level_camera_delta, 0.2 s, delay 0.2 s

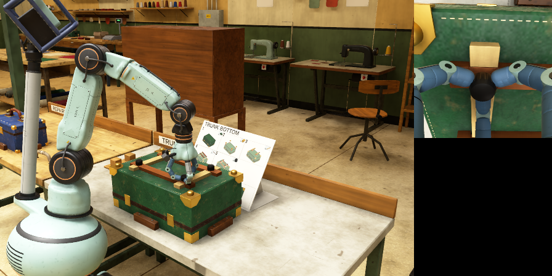R -85 589 1335, -1 100 0, -35 0 94, 21, tips 0 -19 131, 16 9 131, -16 9 131. Base. Camera 774, 0 31 95, 100 1 0

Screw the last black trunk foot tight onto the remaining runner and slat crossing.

R500499500500602500485t500516489i477486480m523486479 B500500500
